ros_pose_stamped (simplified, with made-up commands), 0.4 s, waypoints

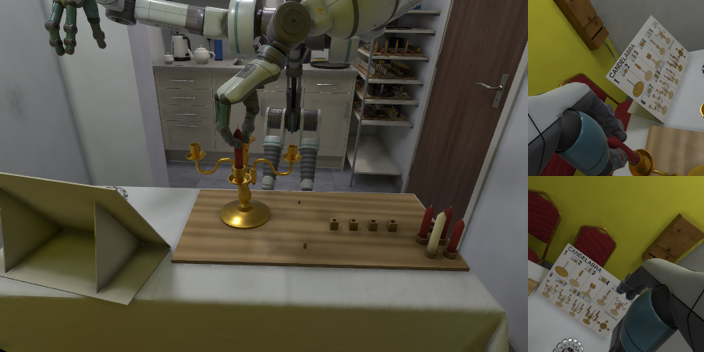R 605 -509 484, 0 0 -100, 100 0 0, 119, tips 21 -14 152, 30 130 154, 6 130 155. L 758 -64 314, -2 0 -100, -74 67 1, 8, tips 22 -43 153, 35 -72 154, 9 -70 154. Base. Camera 1419 96 565, -88 -14 -46, -16 99 1
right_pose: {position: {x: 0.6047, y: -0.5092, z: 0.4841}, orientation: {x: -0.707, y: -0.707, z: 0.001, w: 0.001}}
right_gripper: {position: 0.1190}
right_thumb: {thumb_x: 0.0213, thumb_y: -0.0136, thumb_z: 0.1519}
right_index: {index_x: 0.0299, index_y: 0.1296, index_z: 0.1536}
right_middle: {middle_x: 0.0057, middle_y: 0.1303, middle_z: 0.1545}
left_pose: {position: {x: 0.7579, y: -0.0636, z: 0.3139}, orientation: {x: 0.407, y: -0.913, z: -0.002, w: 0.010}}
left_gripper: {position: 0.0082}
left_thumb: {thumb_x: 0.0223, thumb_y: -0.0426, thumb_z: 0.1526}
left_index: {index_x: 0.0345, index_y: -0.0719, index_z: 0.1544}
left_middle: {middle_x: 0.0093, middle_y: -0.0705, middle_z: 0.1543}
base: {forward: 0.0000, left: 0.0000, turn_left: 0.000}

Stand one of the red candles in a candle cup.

right_pose: {position: {x: 0.6048, y: -0.5089, z: 0.4842}, orientation: {x: -0.707, y: -0.707, z: 0.000, w: 0.000}}
right_index: {index_x: 0.0300, index_y: 0.1295, index_z: 0.1536}
right_middle: {middle_x: 0.0057, middle_y: 0.1302, middle_z: 0.1545}
left_pose: {position: {x: 0.7570, y: -0.0638, z: 0.3073}, orientation: {x: 0.407, y: -0.913, z: -0.003, w: 0.011}}
left_gripper: {position: 0.0000}
left_thumb: {thumb_x: 0.0232, thumb_y: -0.0675, thumb_z: 0.1436}
left_index: {index_x: 0.0314, index_y: -0.0591, index_z: 0.1494}
left_middle: {middle_x: 0.0082, middle_y: -0.0590, middle_z: 0.1487}
base: {forward: -0.0002, left: -0.0001, turn_left: 0.000}
